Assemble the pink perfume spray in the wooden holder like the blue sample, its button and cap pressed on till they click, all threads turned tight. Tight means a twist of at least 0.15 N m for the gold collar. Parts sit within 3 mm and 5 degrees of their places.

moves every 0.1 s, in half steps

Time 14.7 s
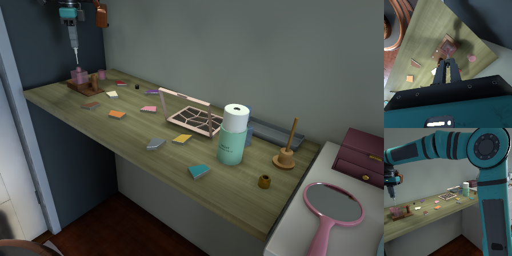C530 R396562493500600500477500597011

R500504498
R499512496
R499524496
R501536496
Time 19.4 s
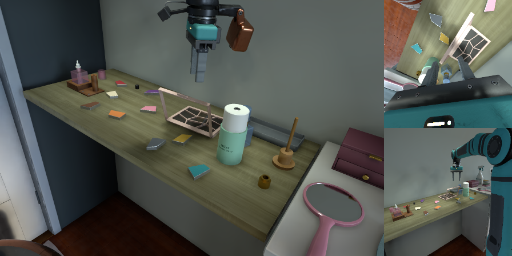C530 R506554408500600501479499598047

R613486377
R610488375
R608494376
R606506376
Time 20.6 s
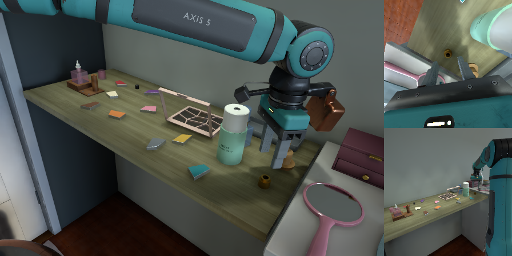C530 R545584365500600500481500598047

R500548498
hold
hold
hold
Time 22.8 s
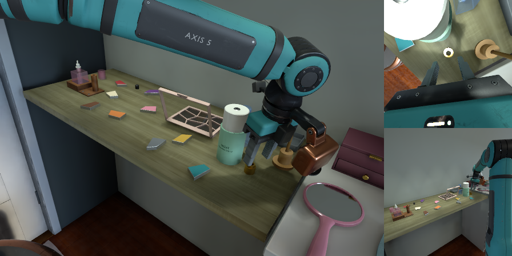C530 R540588374492598517590499544047

R491506528515606505500
R490508524513590504500
R493506515509560503500
hold
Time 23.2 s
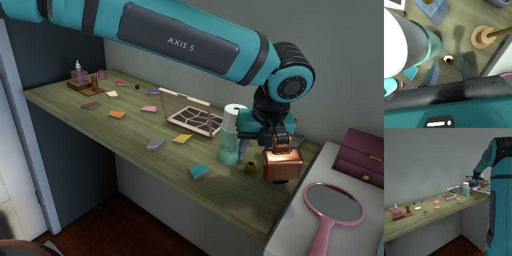C530 R539590378500597525600500498047

R498498502502510500500
R498498500
hold
hold
R498512500
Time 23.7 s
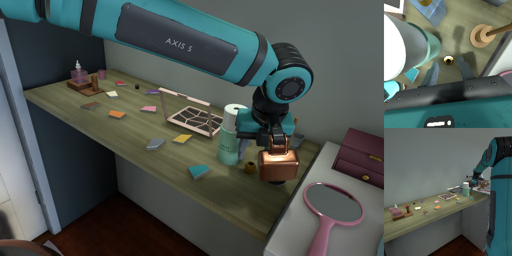C530 R539590378501597526600500496047

R498526500
R498536500
R498536498
R498530498
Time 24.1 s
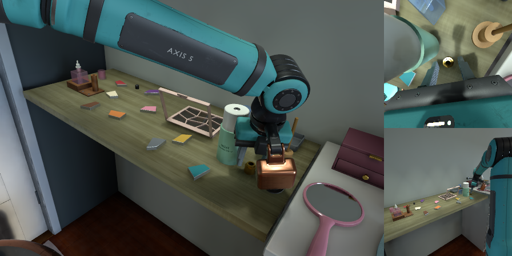C530 R539596378501597526600500496047

R498524498
hold
hold
hold
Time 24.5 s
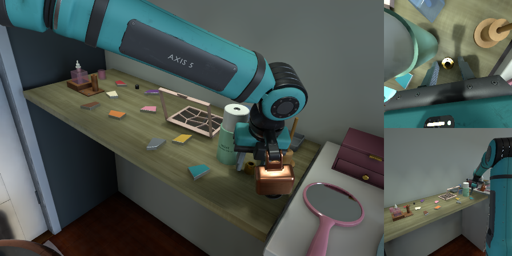C530 R539598378501597526600500496047

R498498500500500500460
R498498500500500500460
R498500500500500500466
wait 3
R496478501
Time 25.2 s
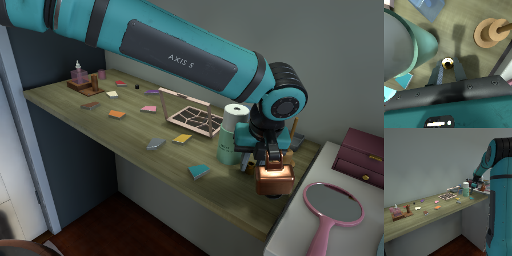C530 R539599378501597526600500496026

R496452501
R496410501500490498500
R494378501500480498500
R490352504500468500500
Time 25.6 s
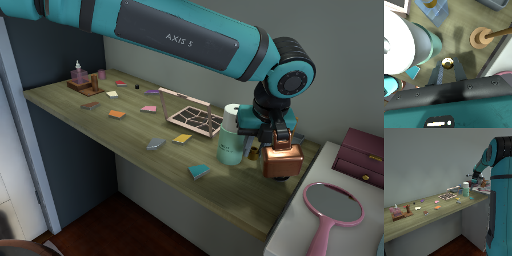C530 R539585378500597526600499502026

R487340504500458500500
R483334509500452500500
R478336514500448500500
R465350522500448500500
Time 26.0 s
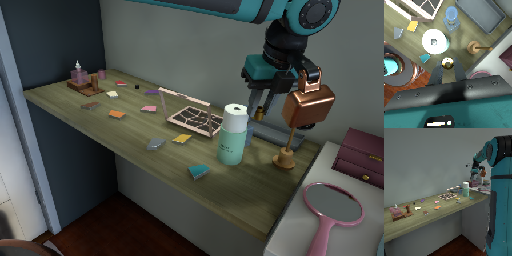C530 R536558379493597524596499528026

R453376534500450502500
R430420553500450502500
R411464570500448502500
R389496586502442500500
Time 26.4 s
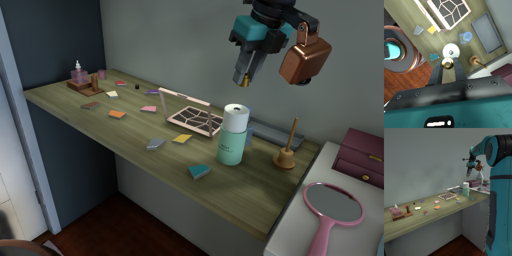C530 R525546388486597521584500555026

R377510596502438500500
R369514602502434500500
R367516602500432500500
R367518602500428500500
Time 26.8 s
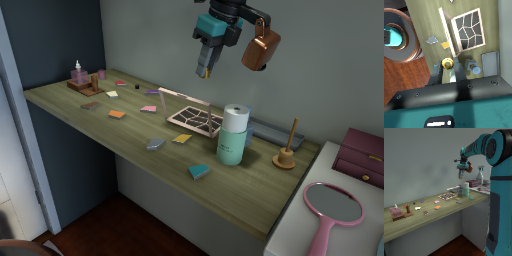C530 R505549404480597515558500581026

R367518602500428500500
R368518604500426502500
R368518604500428502500
R368516604500426502500
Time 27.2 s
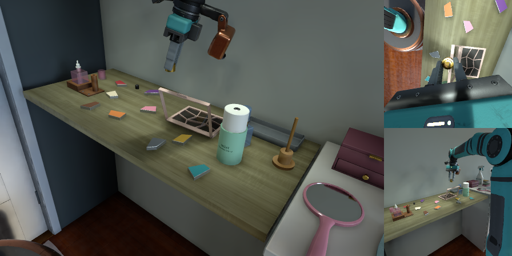C530 R483552421475597505520500598026

R369518602500428502500
R369518602502428500500
R371518601502428500500
R372518603502428502500
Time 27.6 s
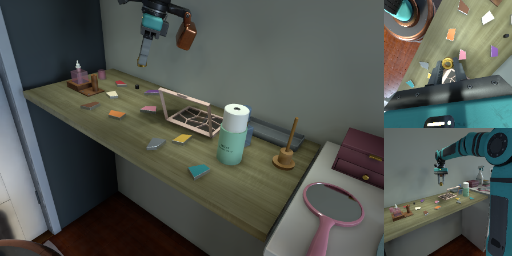C530 R462555437476597494479500598026

R372516603500430502500
R372518603500432502500
R372518603500434502500
R374518603502436502500
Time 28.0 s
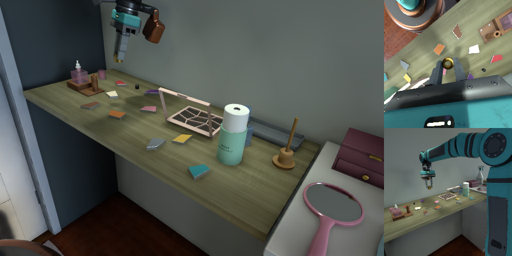C530 R442558454479597485443501582026

R374518605502438502500
R374518605502442500500
R374518605500444500500
R374518607500448500500
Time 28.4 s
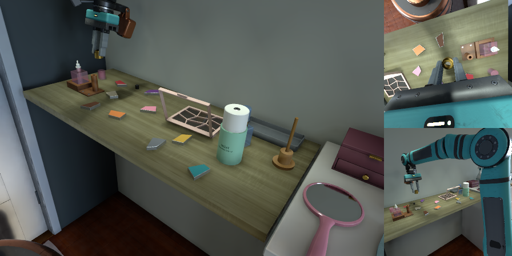C530 R421561471486597479419501558026

R376518605500452502500
R380520602500460502500
R388518594500466502500
R409518575
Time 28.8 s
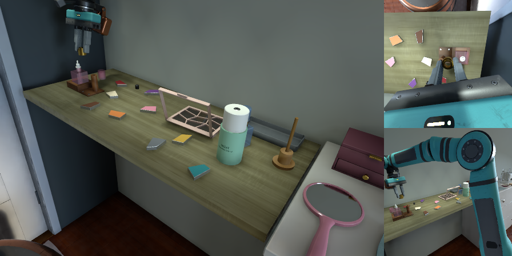C530 R402565488491597475408501538026

R434518554502490502500
R463512531
R484506513
hold
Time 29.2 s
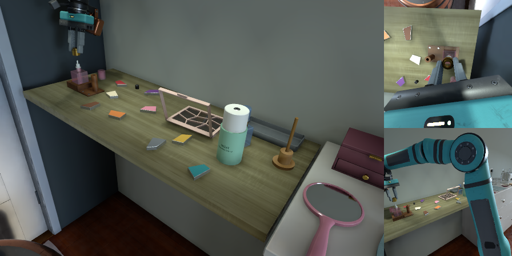C530 R395567493491597476407500536026

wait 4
R501498496
R503498495
hold
hold
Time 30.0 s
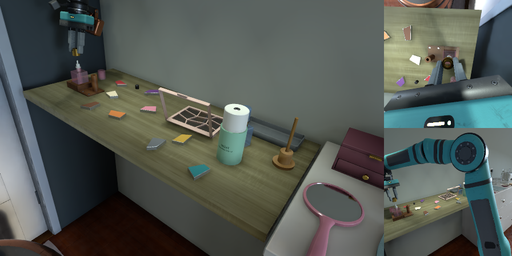C530 R396567493491597476407500536026

hold
R499512496
R499526496
R499540496
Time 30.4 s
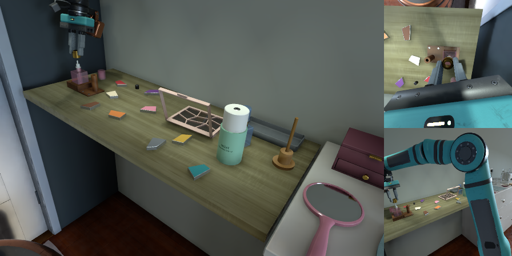C530 R396570493491597476407500536026

R500544498
R500540498
R500534498
R499524496
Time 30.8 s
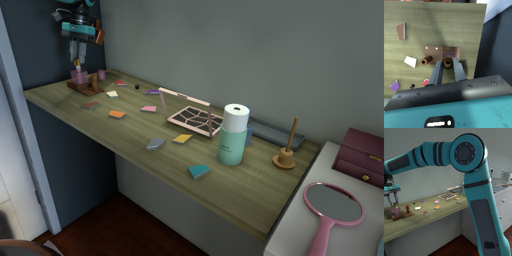C530 R396577493491597476407500536026

R499518496
R500514498
R502510498
R502506498
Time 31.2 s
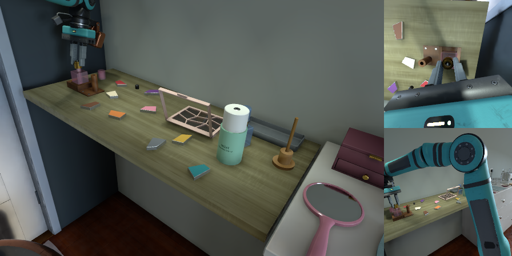C530 R396579493491597476407500536026

hold
hold
R502502498500508500500
R502498498500520500500
R502498498500540500500
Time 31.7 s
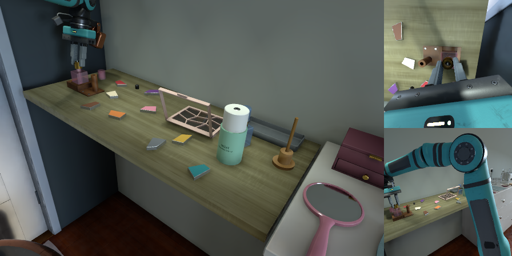C530 R396579493490597477408500539026

R500494498500560500500
R498496498500578500500
R496498499500588500500
R495498497500584500500
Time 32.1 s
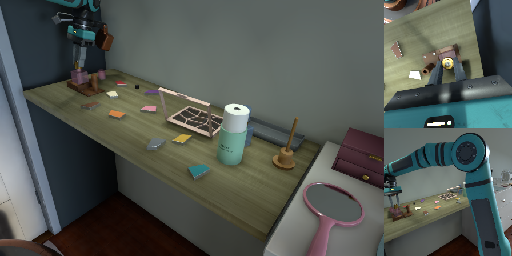C530 R396579493482597482430500571026

R497498496500572500500
R501498496500550500500
R503498495500524500500
R504498497500492500500
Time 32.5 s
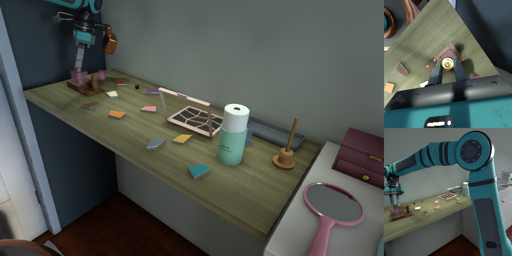C530 R396579493477597489457500590026

R504498497500464500500
R502498500500436500500
R500498500500420500500
R498498500500412500500
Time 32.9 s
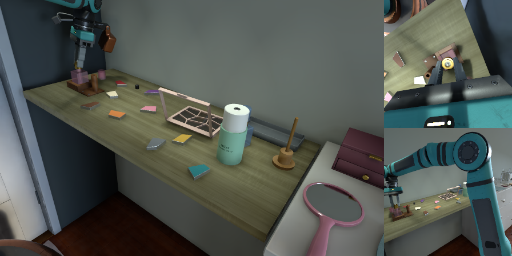C530 R396580493481597483434500575026

R498500498500416500500
R497498494500432500500
R499498492500450500500
R501498494500472500500
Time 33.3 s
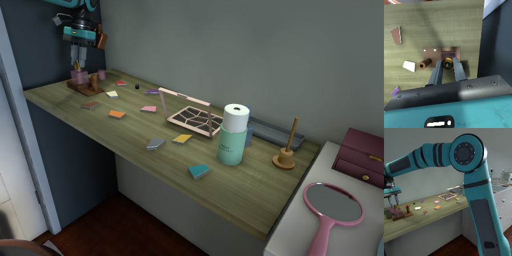C530 R396580493490597476409500541026

R502498498500486500500
hold
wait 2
R499500496
R500504498500504500500
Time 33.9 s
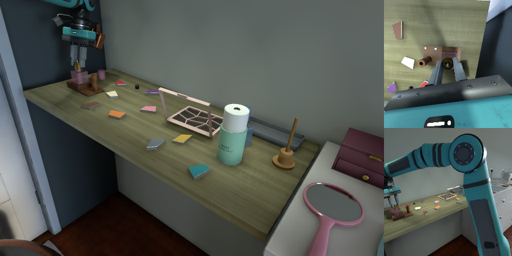C530 R396580493491597476407500536026

R500504498500528500500
R500504498500556500500
R499502496502584500500
R499500496502600500500
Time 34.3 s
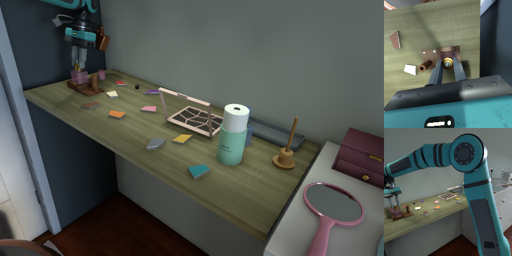C530 R396581493485597478418500557026

R500500498502608500500
R500500498500612500500
R500500498500612500500
R500500498500612500500
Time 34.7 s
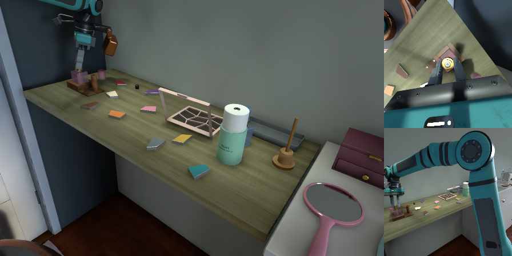C530 R396581493475597492467500594026

R500498498500612498500
R500498498500612498500
R500498498500612500500
R500498498500612500500
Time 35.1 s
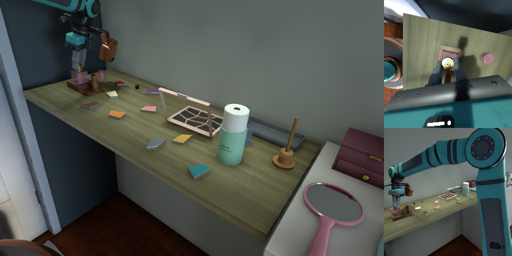C530 R396581493476597508529500596026

R500498498500610500500
R502498498500610500500
R502498498500610500500
R502498498500610500500
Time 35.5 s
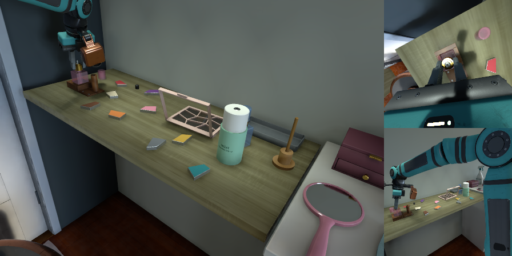C530 R396581493485597521580500560026

R502498498500602500500
R502498498500588500500
R500498498500558500500
hold
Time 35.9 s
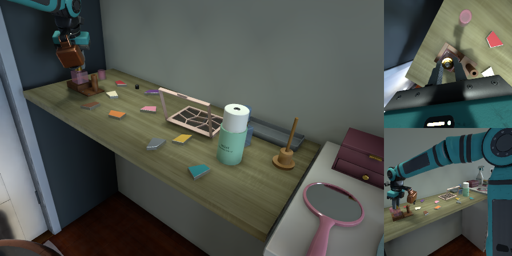C530 R396581493497597526599500512026

hold
R500498498500502500500
hold
hold
R502498498500500500516
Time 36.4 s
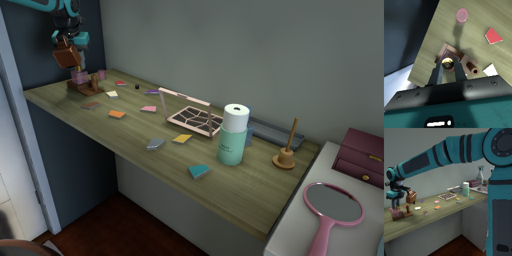C530 R396581493498597526600500508026

hold
hold
hold
R500498498498480498500
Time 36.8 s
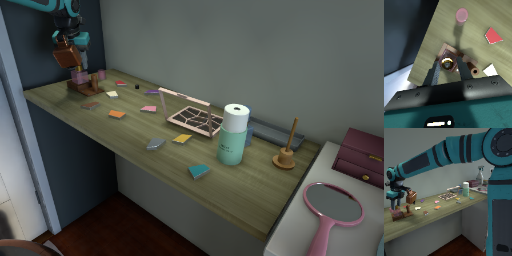C530 R396581493498597525600500508042

R498500498493442497500
R498500498489406496500
R499500496487382494500
R499498496486370492500
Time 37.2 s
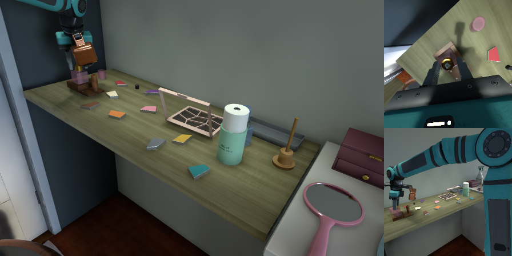C530 R396582494490598516583499556042

R499498494488360490500
R499500496489354486500
R499498496493350483500
R500498498497348482500
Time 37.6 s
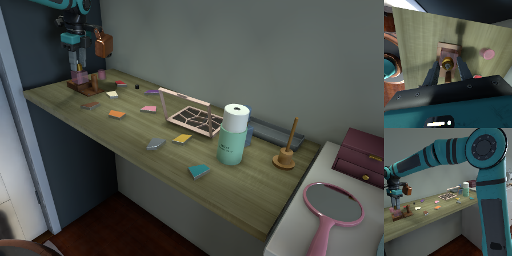C530 R396582493491600502515500599042

R501498496501348482500
R501498496505348483500
R502498498506350489500
R500496498505352495500
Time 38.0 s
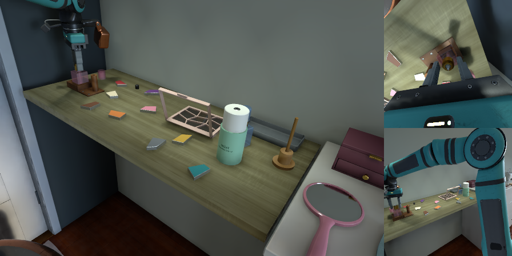C530 R396582493500600500435500576042

R502496498502354498500
R502496498500356500500
R500498498500356500500
R500498498500356500500
